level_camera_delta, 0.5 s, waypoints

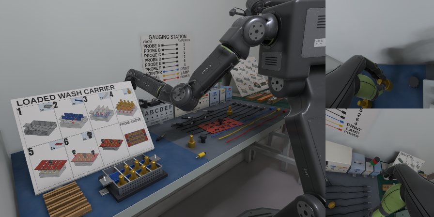R 412 31 1159, 0 100 0, -15 0 99, 96, tips 15 -12 123, 21 106 124, 4 106 125, -13 107 122, -28 104 102. L -247 313 999, -6 100 2, 97 7 -25, 5, tips 15 -38 123, 23 -57 125, 6 -60 125, -10 -40 61, -21 -40 56. Base. Camera 394, -2 29 96, 100 6 0

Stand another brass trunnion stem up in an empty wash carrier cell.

R500500500 L580454484500497500495t501487496i499506498m499508497r500500497l500499497
